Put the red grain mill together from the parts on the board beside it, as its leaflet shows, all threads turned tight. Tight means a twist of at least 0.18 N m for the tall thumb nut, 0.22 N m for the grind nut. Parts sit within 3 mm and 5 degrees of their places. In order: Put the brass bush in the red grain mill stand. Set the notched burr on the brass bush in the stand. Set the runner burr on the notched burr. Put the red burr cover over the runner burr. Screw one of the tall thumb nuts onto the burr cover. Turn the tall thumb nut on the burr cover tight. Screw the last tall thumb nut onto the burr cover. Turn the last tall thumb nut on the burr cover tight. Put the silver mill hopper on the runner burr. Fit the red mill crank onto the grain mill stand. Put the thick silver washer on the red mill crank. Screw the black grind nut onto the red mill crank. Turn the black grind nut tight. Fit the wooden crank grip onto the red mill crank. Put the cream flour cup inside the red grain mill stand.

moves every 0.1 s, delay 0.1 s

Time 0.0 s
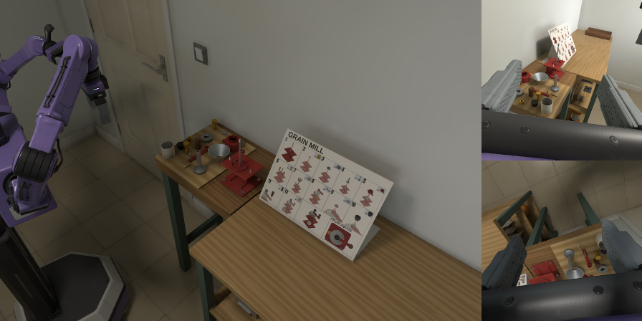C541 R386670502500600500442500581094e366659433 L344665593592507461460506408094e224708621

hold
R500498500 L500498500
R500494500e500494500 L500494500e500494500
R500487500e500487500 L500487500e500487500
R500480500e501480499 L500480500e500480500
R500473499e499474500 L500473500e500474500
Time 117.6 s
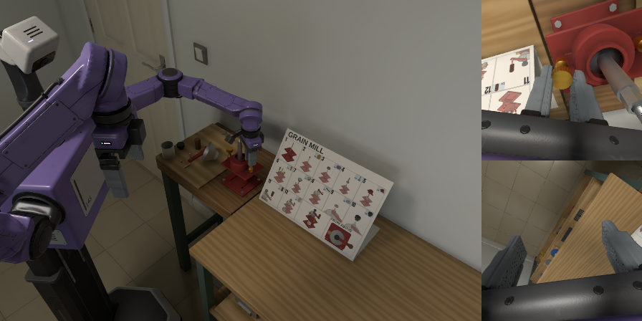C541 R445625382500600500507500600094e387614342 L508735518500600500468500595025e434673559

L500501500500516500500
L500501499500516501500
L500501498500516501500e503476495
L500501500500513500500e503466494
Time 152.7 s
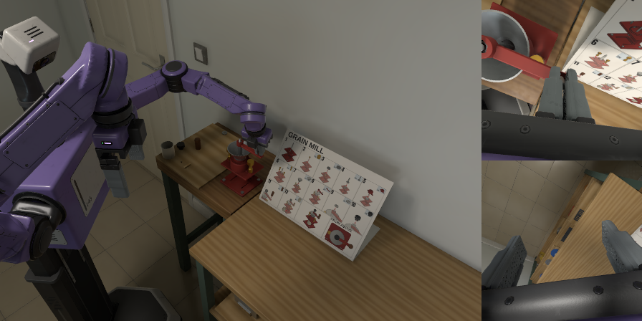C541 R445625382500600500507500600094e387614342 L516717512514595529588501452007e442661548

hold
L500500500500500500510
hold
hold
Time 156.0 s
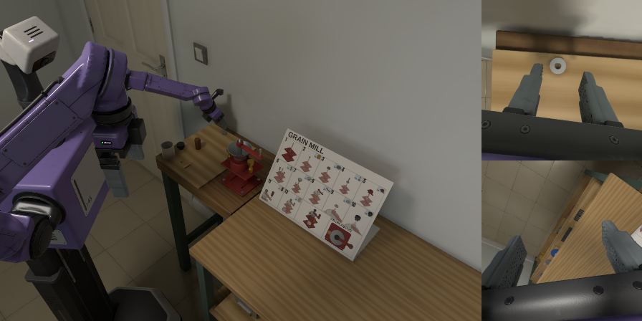C541 R445625383500600500507500600094e386614343 L476755607536588530565500424046e379678579

hold
hold
hold
L503509503
L507519506
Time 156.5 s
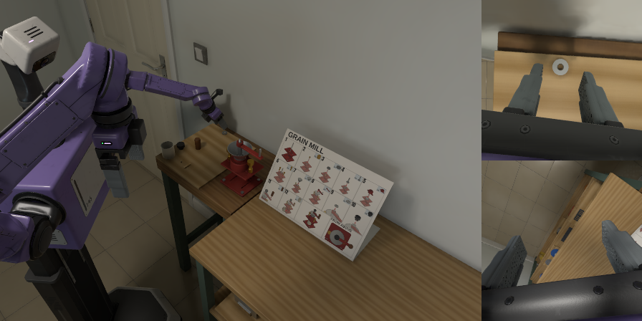C541 R445625382500600500507500600094e386614343 L476755607536588530565500424046e378678579

L510527509
L512530510
L510526509
L508521508
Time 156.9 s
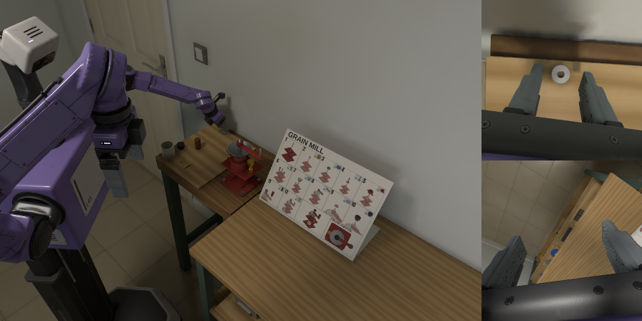C541 R445625382500600500507500600094e386614343 L479762610536588530565500424046e385678580

hold
L502506502
hold
L500501500500500500470
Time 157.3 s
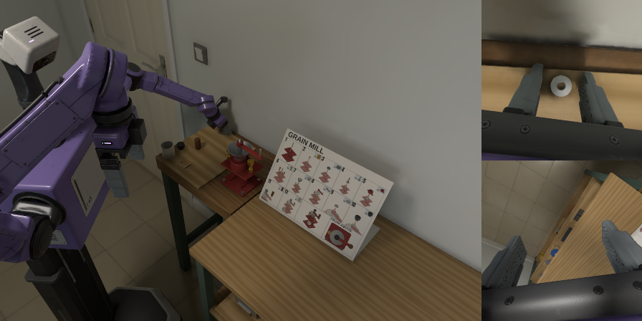C541 R445625382500600500507500600094e386614343 L481768612536588530565500424046e390677579

hold
hold
hold
L500499499
L499489494500501500500
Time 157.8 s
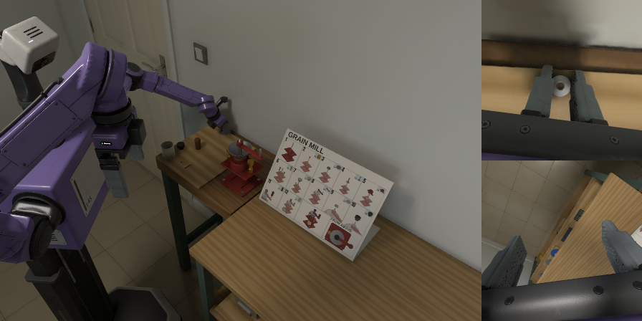C541 R445625382500600500507500600094e386614343 L481768612536588530565500424024e390677579

L499476485500502500500
L503465470500505500500
L508460455500508500500
L513457445500510500500
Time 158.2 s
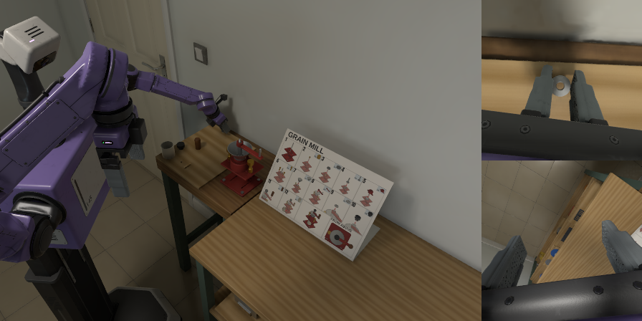C541 R446625383500600500507500600094e386614343 L481761606537588529563500422024e386678580

L515457441500511500500
L516458440500511501500
L516458439500511501500
L516458439500511500500
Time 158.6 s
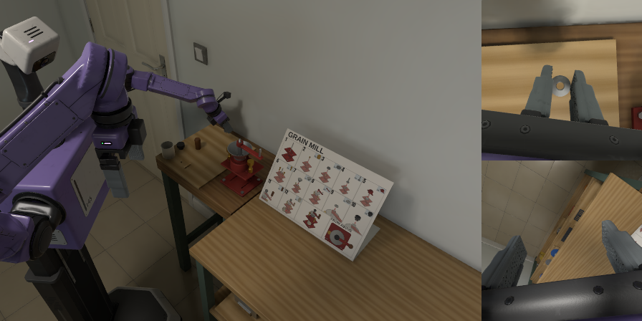C541 R445625382500600500507500600094e386614343 L485747588540588525553500415024e382678580

L516457438500511500500
L515458439500511500500
L515458438500511500500
L516458439500511500500
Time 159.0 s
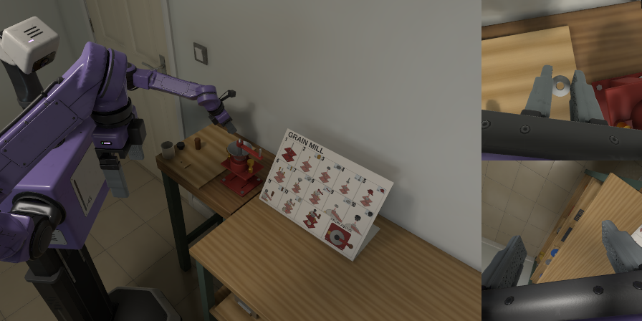C541 R445625382500600500507500600094e386614343 L490734568542588520543501410024e386677580

L516458439500511500500
L516458439499511500500
L515459439499511500500
L515458439499511500500
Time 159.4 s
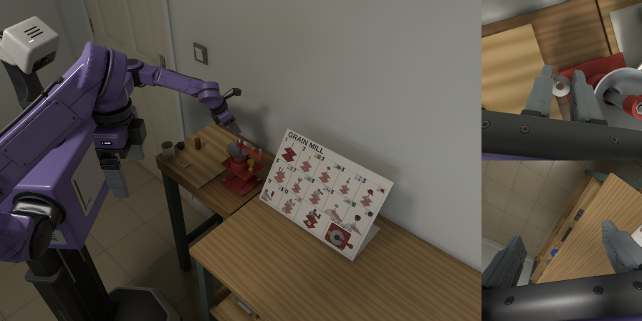C541 R445625382500600500507500600094e386614343 L496719547545588514530500405024e397672578

L514462442500511500500
L511477453500509500500e531487490
L508494466500507500500
L504504480
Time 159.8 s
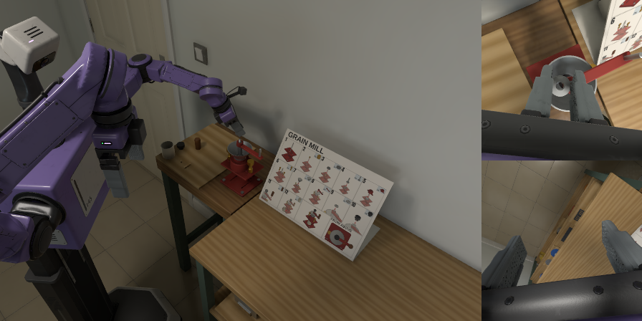C541 R445625382500600500507500600094e386614343 L499710532546588510521501402024e406667576

L502505491
hold
hold
hold
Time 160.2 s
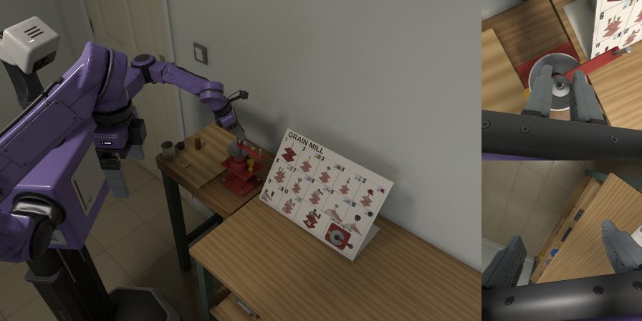C541 R445625383500600500507500600094e386614343 L500711528546588509518500402024e409667575

hold
L500503500
L500507501
L500509501
L500510501
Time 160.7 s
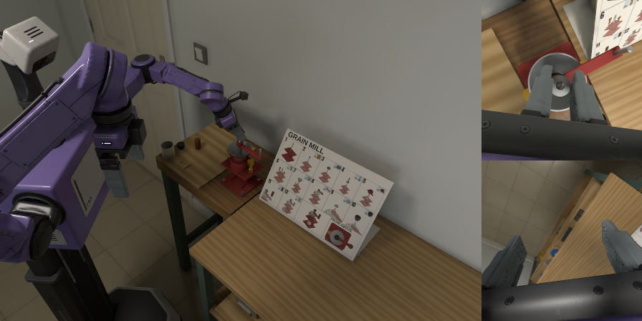C541 R445625382500600500507500600094e386614343 L500712528546588509518500402024e409667575

L500510500
L500510500
hold
hold
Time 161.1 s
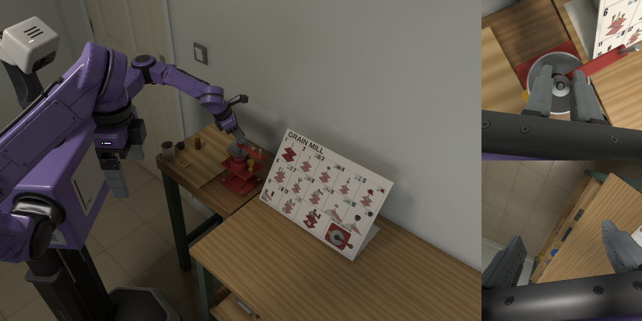C541 R445625382500600500507500600094e386614343 L500716528546588509518500402024e409667575

hold
hold
L500501500500500500510
hold
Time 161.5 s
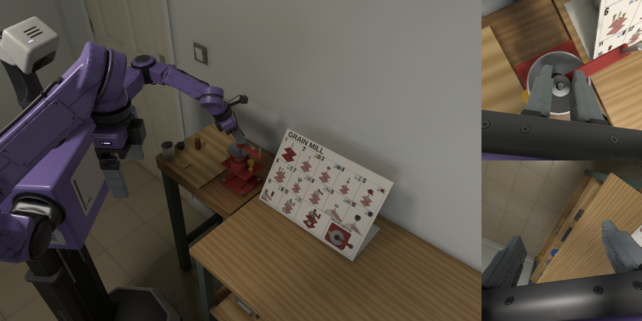C541 R445625382500600500507500600094e386614343 L500716528546588509518500402025e409668575

hold
hold
L498496499
L491485499
L482479502499497501503
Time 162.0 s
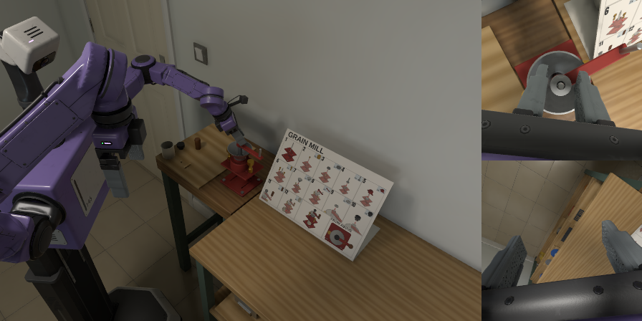C541 R445625382500600500507500600094e386614343 L500716528546588509518500402034e408668575

L470485511497491503500
L460499522495484505503
L455514530493479506500
L455524535493477507503
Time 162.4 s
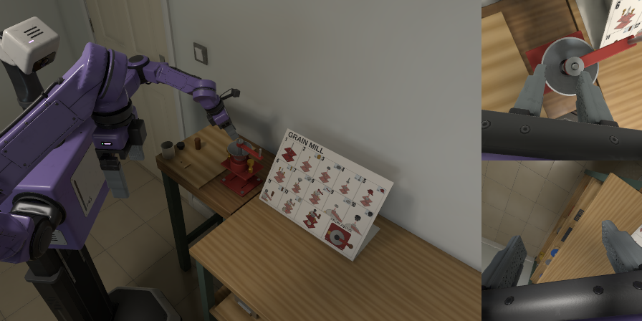C541 R445625382500600500507500600094e386614343 L491712532543590510528498404039e403669577

L455529537493476507500
L456531537493476508500
L456531536493476507500
L456531535493476507504
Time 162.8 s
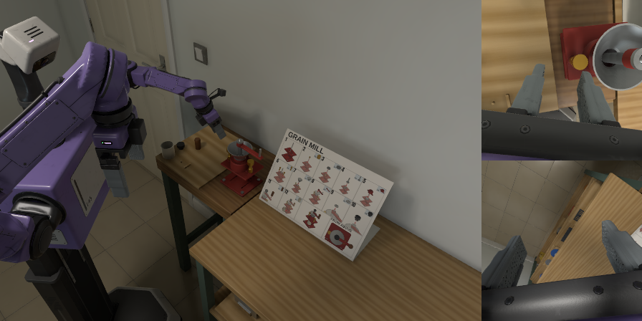C541 R445625383500600500507500600094e386614343 L477721544533594513552493415042e389675580

L455531536493476507500
L455530536493476508500e457513494
L455530536493477508500e458510492
L456530535493476507505e460509490
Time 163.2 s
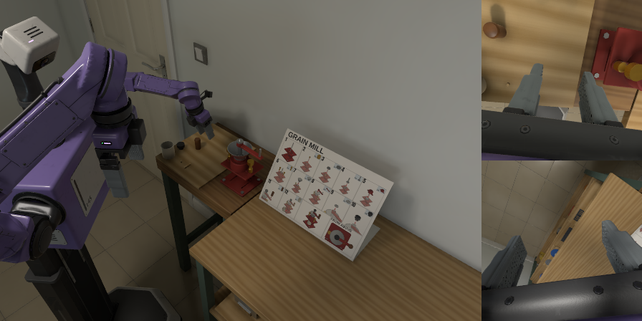C541 R445625382500600500507500600094e386614343 L463730555522597512573492432046e374681579

L456530535493476507500e460507489
L456530535493476507500e463507488
L456529535493476507500
L456530535493477507504
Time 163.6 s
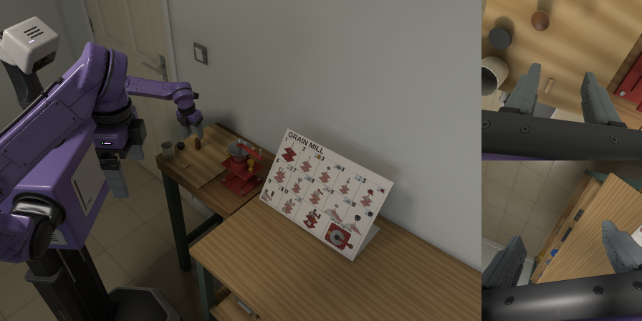C541 R445625382500600500507500600094e386614343 L449740567512599509589493454051e361683576

L457529534493477507500
L459528532493478507500
L465523527495481506500
L473518520496485505500
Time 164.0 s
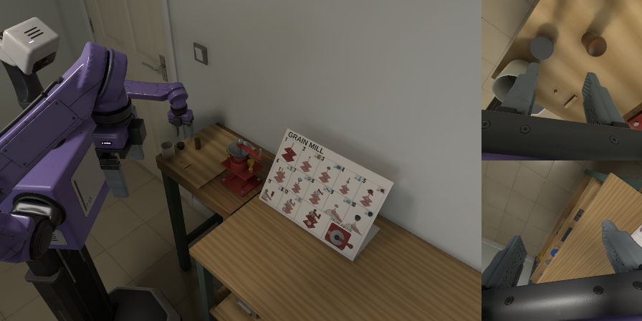C541 R445625382500600500507500600094e386614343 L434750579502600502598498480055e350686571

L484511512
L492505506
hold
hold
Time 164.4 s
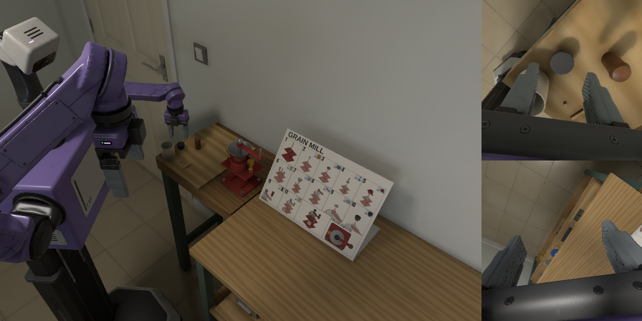C541 R445625382500600500507500600094e386614343 L430753582500600500599500488055e348686570

hold
L500510500
L501521500500500499500
L501530500
L501533500
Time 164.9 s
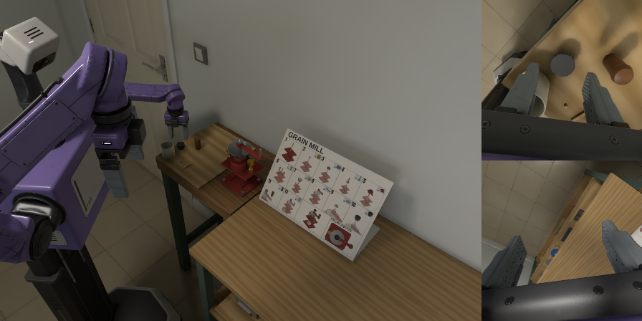C541 R445625382500600500507500600094e386614343 L430755582499600500599501488055e349687569

L501530500
L500524499
L500515499
hold
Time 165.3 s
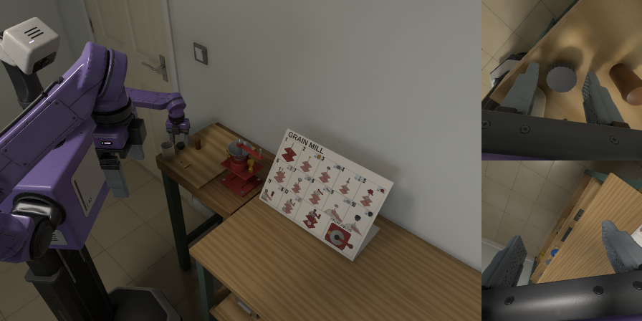C541 R445625382500600500507500600094e386614343 L431765582500600500599500488055e350690570

L500503500
L500501500500500500471
hold
hold
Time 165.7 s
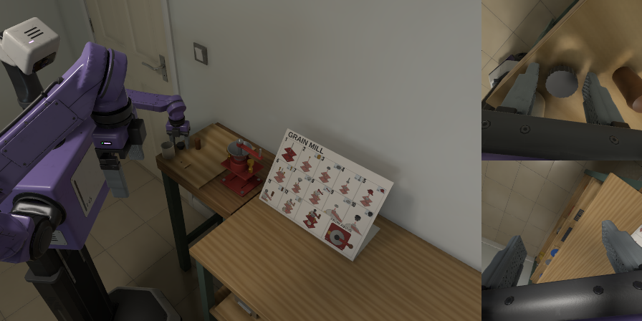C541 R445625382500600500507500600094e386614343 L430767581500600500599500488049e350690570

hold
L500498500
L503488498500499500500
L507476494500496500500
L519467485500490500500
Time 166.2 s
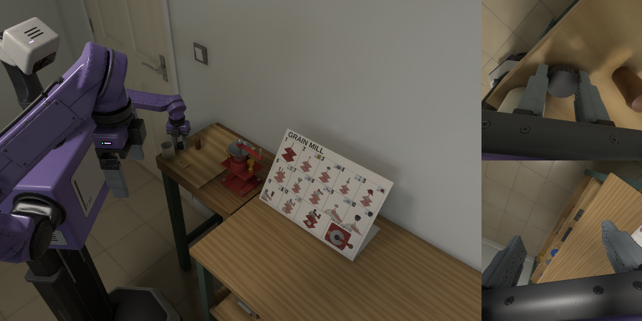C541 R445625382500600500507500600094e386614343 L431766581500600500599500488034e350690570

L530463476500484500500
L539462469500480500500
L544462466500477500500
L545462464500476500500
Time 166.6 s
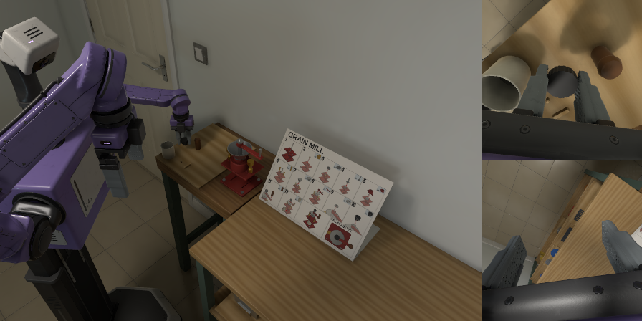C541 R445625382500600500507500600094e386614343 L438755575500600500600500502034e355689572

L545462464499476500500
L545461464499476500500
L545461464499476500500
L545461464500476500500
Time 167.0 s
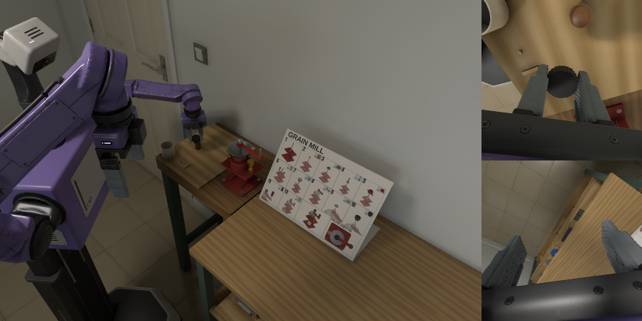C541 R445625382500600500507500600094e386614343 L454742562500600500595500531034e374686578

L545462464500476500500
L545462465500476499500
L545462465500476499500
L545461464500476499500
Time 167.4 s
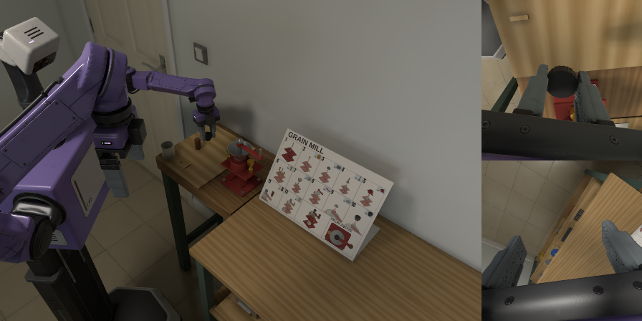C541 R445625382500600500507500600094e386614343 L467731552500600500585500552034e388679579

L545461464500476499500
L545461464500475500500
L545462464499476499500
L545463464499476499500
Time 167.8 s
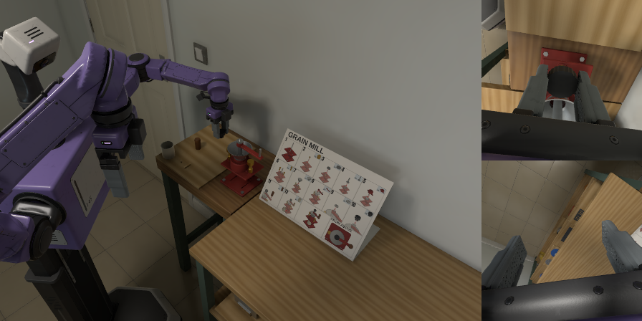C541 R445625382500600500507500600094e386614343 L481719541500600501568500573034e405665576

L542467466499478499500
L533482472500482500500
L523497481500487500500
L512506490500487500500
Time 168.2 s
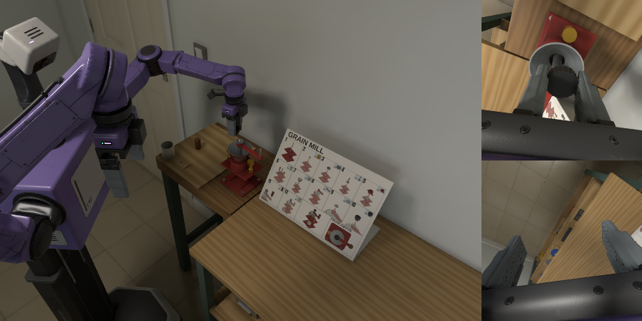C541 R445625382500600500507500600094e386614343 L495709530499600500547500588034e421654566

L506505496500484499500
L502503499500481499500
L500501500500479499500
L500500500500479500500
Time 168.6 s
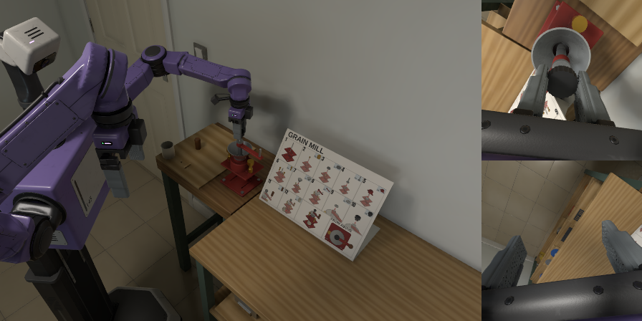C541 R446625382500600500507500600094e386614343 L498710528500600500533500594034e423654565

L500500498500479500500e501512503
L500500498500480500500e505529504
L500500499500481500500e507547505
L500500501500483500500e506552504
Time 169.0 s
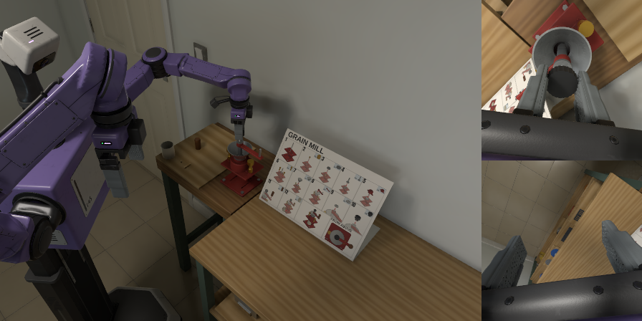C541 R445625382500600500507500600094e386614343 L498710527500600500511500599034e423657566

Re502501499 L500500503499483500500e506548500
L500500503499484500500e504542497
L499500501500484500500e504536496
L499500501500484500500e505532494
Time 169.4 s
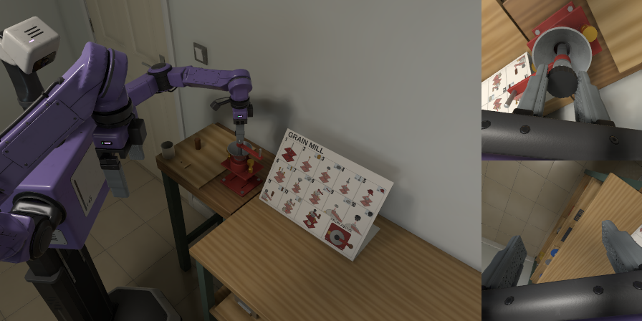C541 R445625383500600500507500600094e387614342 L498710528500600500492500600034e425673566

L500500500500484500500e505528493
L500499500500484500500e506524492
L500500500500485500500
L500500500500489500500
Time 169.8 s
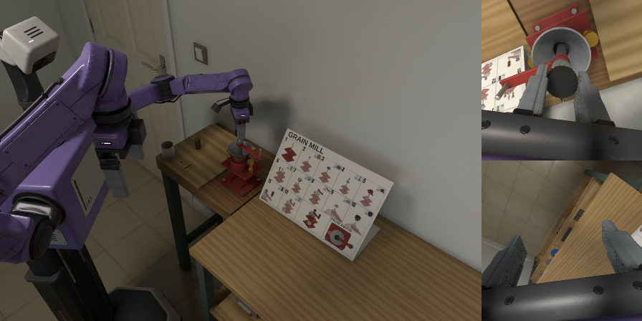C541 R445625382500600500507500600094e387614342 L498710528500600500475500597034e427682564

hold
hold
hold
hold
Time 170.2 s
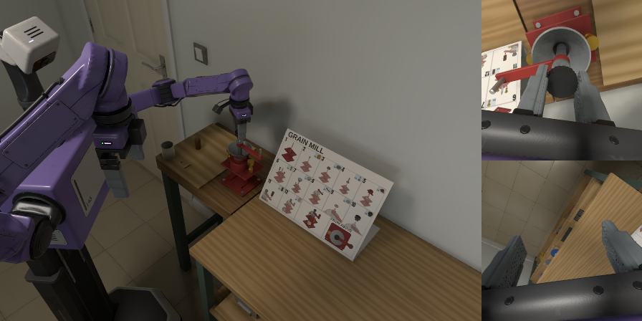C541 R445625382500600500507500600094e387614342 L498710528500600500466500594034e428685563

L500503499
L499506499
L499509499
L500509500500503500500e499511498
L500506500500522500500e499504500
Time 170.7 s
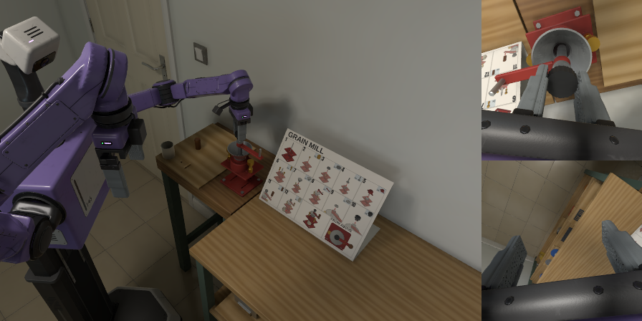C541 R445625382500600500507500600094e387614342 L497712528500600500466500594034e427686563

L500503500500544500500e497493504
L499501499500562500500e496482507
L499501499500570500500
L499501499500572500500
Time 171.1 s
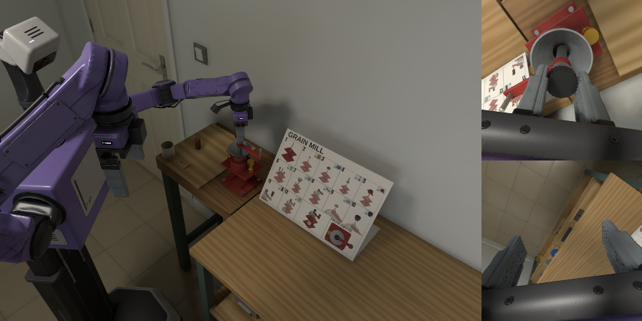C541 R445625383500600500507500600094e387614342 L498713528500600500501500600034e427685564

L499501499500573500500
L499501499500574500500
L499501500500574500500
L499501500500574500500
